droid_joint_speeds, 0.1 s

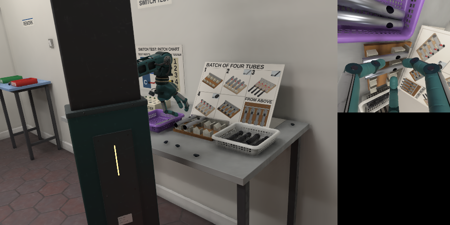R joints 76 0 99 3 -105 12, 162 -362 98, 5 -55 -83, 2 -83 55, 42, tips 0 -29 152, 26 15 153, -26 15 153. Torso joints 829. Base. Camera -962 108 458, 90 -33 -29, -37 -93 -8

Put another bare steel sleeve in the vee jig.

[-0.22, -0.10, 0.09, -0.49, 0.03, -1.19, 0.71, 0.000, 0.000, 0.000, 0.000, 0.000, 0.000, 0.000, 0.000, 0.000, 0.000, 0.000, 0.000, 0.00]
